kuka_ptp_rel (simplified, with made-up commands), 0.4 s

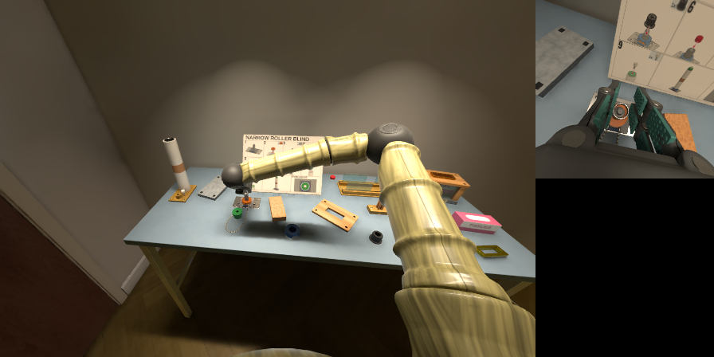R joints 106 28 67 108 54 78 105, 833 -46 97, 67 -20 -72, -29 -96 -1, 25. Torso joints 611. Head -11 34. Camera 137 -17 609, 81 -16 -56, -19 -98 0

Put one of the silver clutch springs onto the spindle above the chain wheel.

PTP_REL {A1 -1.52, A2 -0.32, A3 -1.02, A4 -0.24, A5 -1.83, A6 -0.70, A7 1.27}
GRIP(16.4)
